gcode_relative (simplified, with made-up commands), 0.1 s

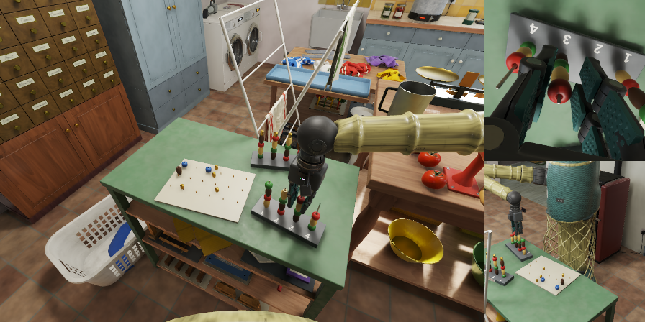R 546 -165 145, 0 0 -100, 54 84 0, 27. Base. Head 0 43. Camera 134 -1 680, 74 0 -68, 0 -100 0

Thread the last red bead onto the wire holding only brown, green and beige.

G91 G1 X0.0 Y0.0 Z0.0 A0.0 B0.0 C0.0 S37.2
